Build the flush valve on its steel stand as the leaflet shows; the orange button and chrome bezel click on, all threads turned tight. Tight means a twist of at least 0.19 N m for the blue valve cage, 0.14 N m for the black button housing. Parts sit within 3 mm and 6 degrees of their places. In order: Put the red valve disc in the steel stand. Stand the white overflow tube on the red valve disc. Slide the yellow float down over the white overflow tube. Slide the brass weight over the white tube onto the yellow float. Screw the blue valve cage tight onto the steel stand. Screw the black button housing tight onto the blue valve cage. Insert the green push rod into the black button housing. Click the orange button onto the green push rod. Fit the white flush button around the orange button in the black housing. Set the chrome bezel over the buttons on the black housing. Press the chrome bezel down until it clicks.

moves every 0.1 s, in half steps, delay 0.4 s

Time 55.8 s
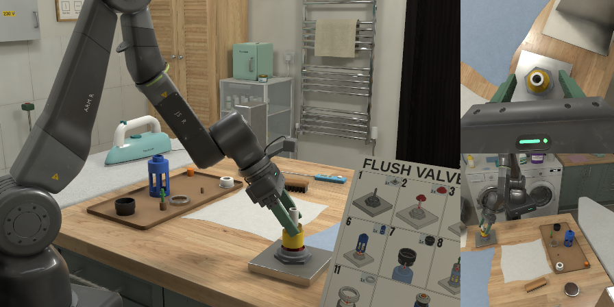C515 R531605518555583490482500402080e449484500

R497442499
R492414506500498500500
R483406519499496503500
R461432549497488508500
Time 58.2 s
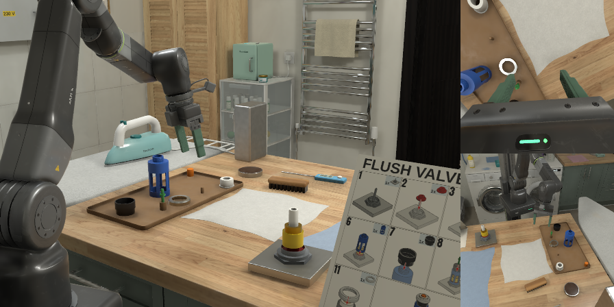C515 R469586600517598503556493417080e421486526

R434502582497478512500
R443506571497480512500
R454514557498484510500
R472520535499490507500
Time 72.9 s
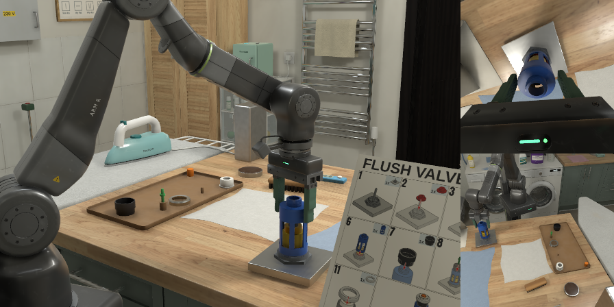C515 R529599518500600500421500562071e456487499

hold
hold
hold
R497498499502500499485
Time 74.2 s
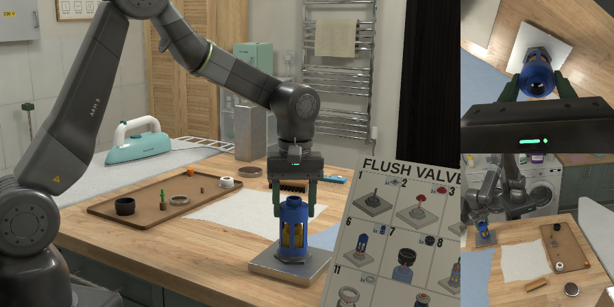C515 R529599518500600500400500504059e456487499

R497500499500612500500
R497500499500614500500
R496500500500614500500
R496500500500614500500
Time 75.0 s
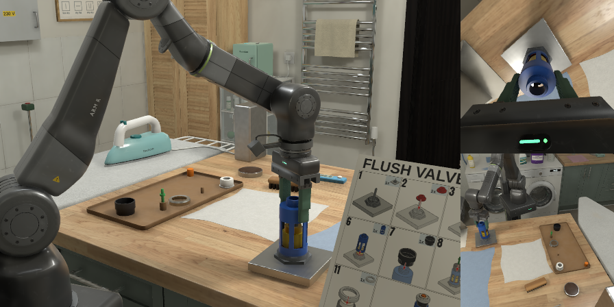C515 R529599518500600500476500597059e456487499

R496500502500614500500
R496500502500614500500
R496500502500616500500
R496500502500616500500
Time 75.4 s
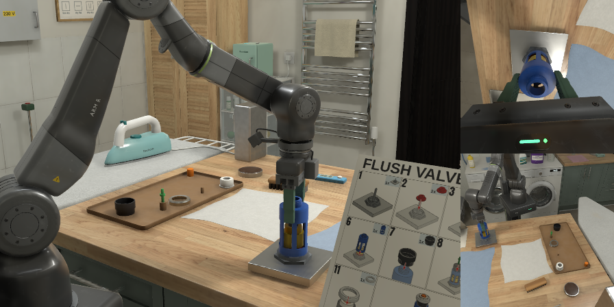C515 R529600518500600500556500583059e456487499

R496500502500610500500
R496500502500600500500
R498500501500584500500
R498500501500566500500
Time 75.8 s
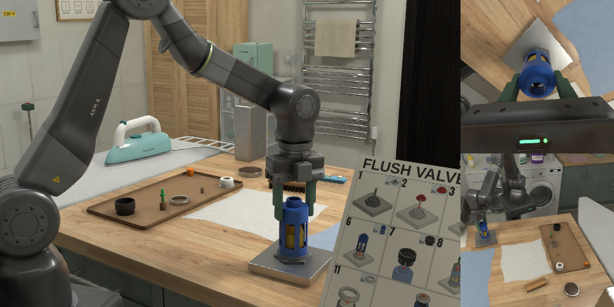C515 R529600518500600500599500512059e456487499

R498500501500544500500
R496500500500522500505
hold
hold
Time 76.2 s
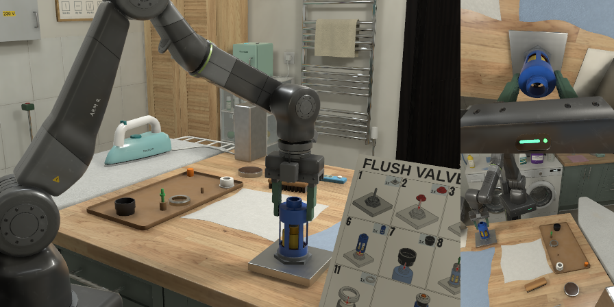C515 R529600518500600500586500449060e456487499

hold
hold
hold
R495498498500504500514
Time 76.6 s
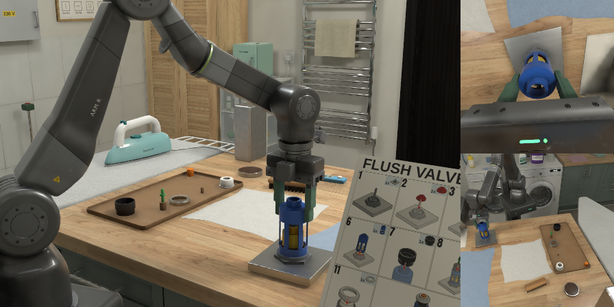C515 R529600518500600500578500438059e456487499

hold
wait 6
R499484498500478500500
R499456498500438500500
R495430503500408500500
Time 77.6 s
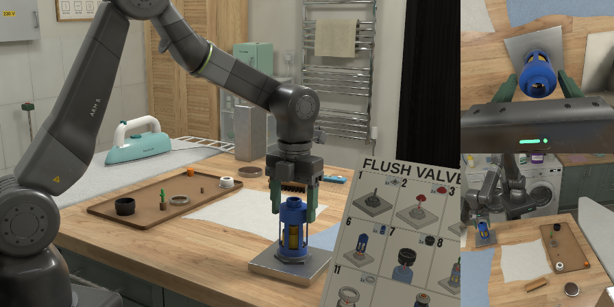C515 R529600518500600500578500437073e456487499

R487416506500398500500
R470430521500396500500
R445464539500396500500
R429496551501398502500
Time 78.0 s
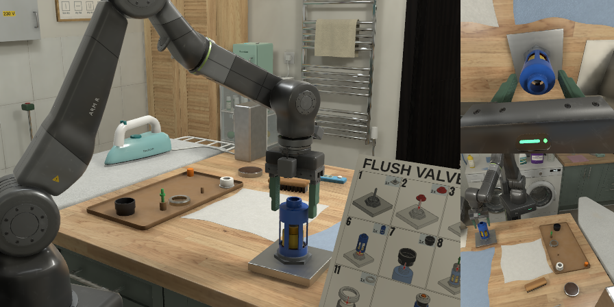C515 R529594518500600500593500462073e452485498

R424510555501398502500
R424516555500398500500
R423518556500398500500
R423518556500398500500
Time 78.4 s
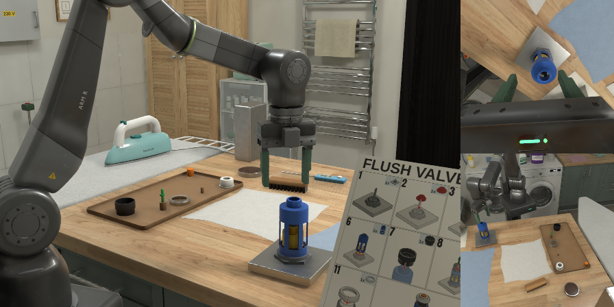C515 R521583524500600500593500537073e443480497

R424518555501398502500
R424520555501398502500
R424518555500398500500
R424518554500398500500
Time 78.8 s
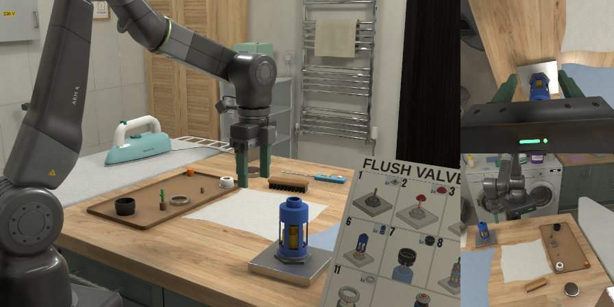C515 R505586536500600500543500590073e435478500

R424518554501398502500
R424518555501398502500
R424518555503398501500
R424518555501398502500
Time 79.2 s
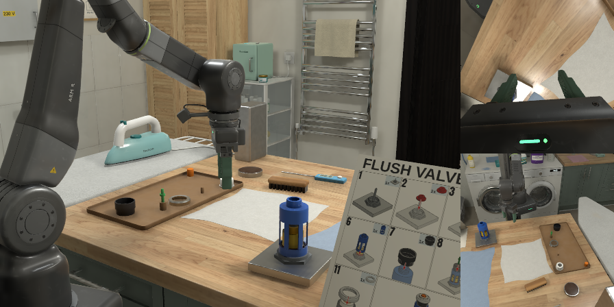C515 R489591548501600499469501595073e429478503

R426518555500398500500
R426518555500398500500
R424518554501398502500
R424518555501398502500
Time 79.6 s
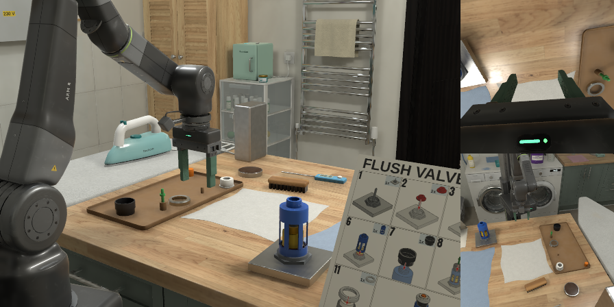C515 R473595560500600500412500548073e424478508

R426518555503398501500
R426518555502398499500
R425518553500398500500
R425518553500398500500
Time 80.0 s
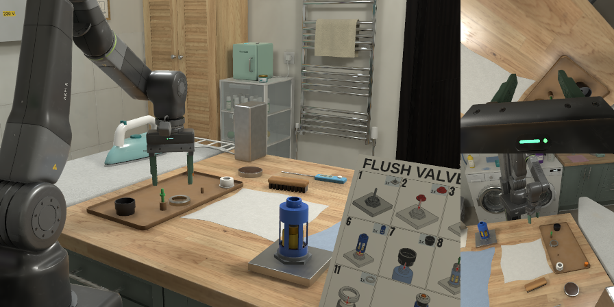C515 R458599572500600499403500475073e419480514

R426518555501398502500
R431522550501398502500
R439526544501398502500
R455530532501420502500
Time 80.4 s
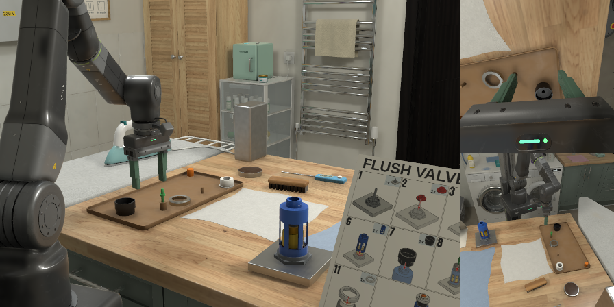C515 R442603584501600499447500415073e413483522

R476528516501460502500
R493522503
R499510498502500499500
hold
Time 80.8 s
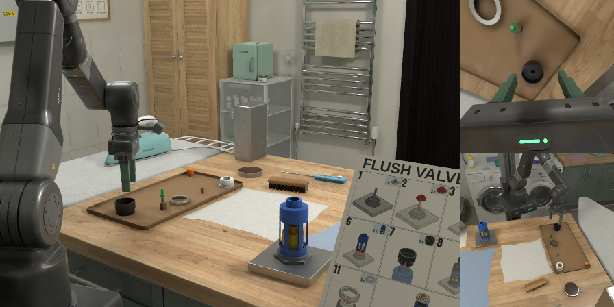C515 R428608594500600500518500402073e408487530

hold
hold
hold
hold
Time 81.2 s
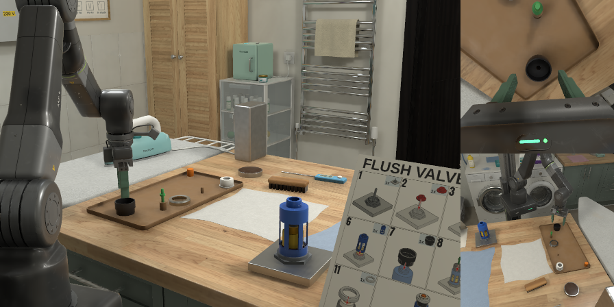C515 R426612596500600500528500404073e408488532

R503498496
hold
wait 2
R501520497
R502540495
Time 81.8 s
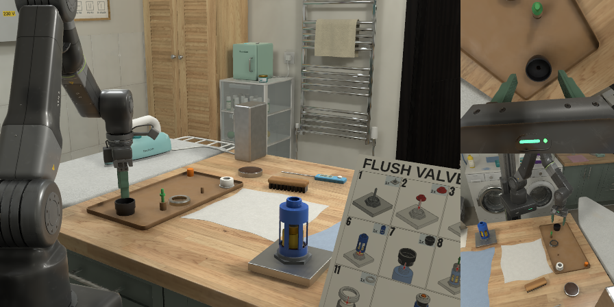C515 R426612596500600500527500404073e408488532

R503546496
R501534497
R499518498
hold
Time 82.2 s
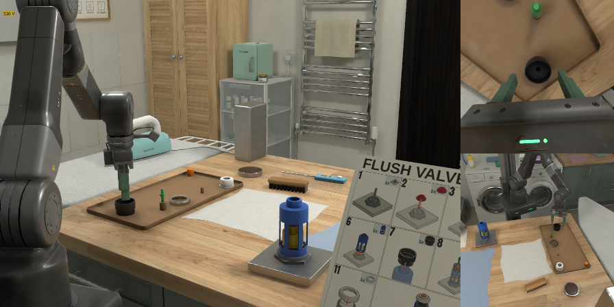C515 R426617595500600500527500404073e408490535

hold
R501498497
R501498497500500500477
hold
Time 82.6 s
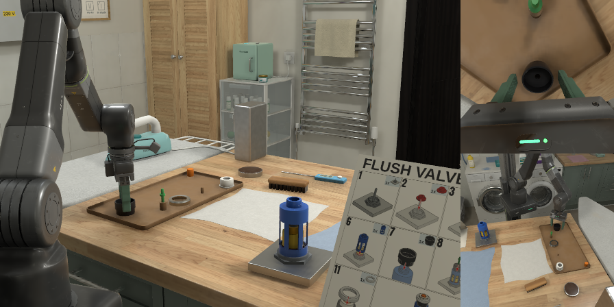C515 R426622595500600500527500404073e408492538

hold
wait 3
R501494497
R503472496
R507446492500500500496
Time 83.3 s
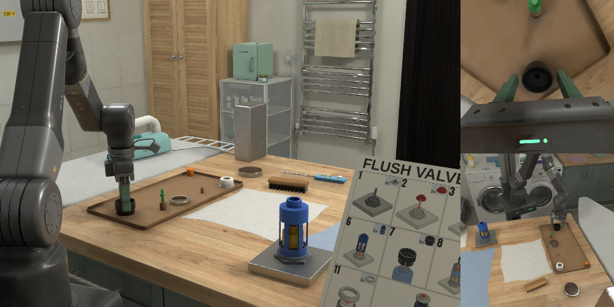C515 R426621595500600500527500404053e408492538

R528432476
R552432460
R570442447
R578454439
